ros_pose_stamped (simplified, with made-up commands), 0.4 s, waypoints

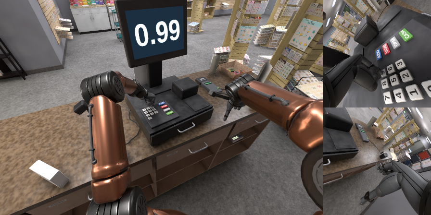R 568 109 320, 0 0 -100, 100 0 0, 81, tips 13 -10 103, 18 89 104, 3 90 105, -11 90 102. L 503 530 158, 0 1 -100, -100 0 0, 0, tips 17 -37 68, 14 -40 104, 6 -36 63, -9 -34 56. Camera 44 54 749, 56 48 -68, 65 -76 0
right_pose: {position: {x: 0.5683, y: 0.1094, z: 0.3203}, orientation: {x: -0.707, y: -0.707, z: 0.000, w: 0.000}}
right_gripper: {position: 0.0806}
right_thumb: {thumb_x: 0.0125, thumb_y: -0.0103, thumb_z: 0.1033}
right_index: {index_x: 0.0178, index_y: 0.0890, index_z: 0.1043}
right_middle: {middle_x: 0.0033, middle_y: 0.0896, middle_z: 0.1053}
right_ring: {ring_x: -0.0106, ring_y: 0.0899, ring_z: 0.1022}
left_pose: {position: {x: 0.5029, y: 0.5301, z: 0.1583}, orientation: {x: -0.707, y: 0.707, z: 0.004, w: 0.003}}
left_gripper: {position: 0.0000}
left_thumb: {thumb_x: 0.0173, thumb_y: -0.0373, thumb_z: 0.0680}
left_index: {index_x: 0.0145, index_y: -0.0397, index_z: 0.1045}
left_middle: {middle_x: 0.0056, middle_y: -0.0365, middle_z: 0.0626}
left_ring: {ring_x: -0.0085, ring_y: -0.0338, ring_z: 0.0555}

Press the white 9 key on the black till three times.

right_pose: {position: {x: 0.5682, y: 0.1093, z: 0.3203}, orientation: {x: -0.707, y: -0.707, z: 0.000, w: 0.000}}
left_pose: {position: {x: 0.5020, y: 0.5300, z: 0.1730}, orientation: {x: -0.707, y: 0.707, z: 0.005, w: 0.002}}
left_thumb: {thumb_x: 0.0180, thumb_y: -0.0380, thumb_z: 0.0677}
left_index: {index_x: 0.0138, index_y: -0.0404, index_z: 0.1047}
left_middle: {middle_x: 0.0056, middle_y: -0.0365, middle_z: 0.0625}
left_ring: {ring_x: -0.0085, ring_y: -0.0338, ring_z: 0.0554}
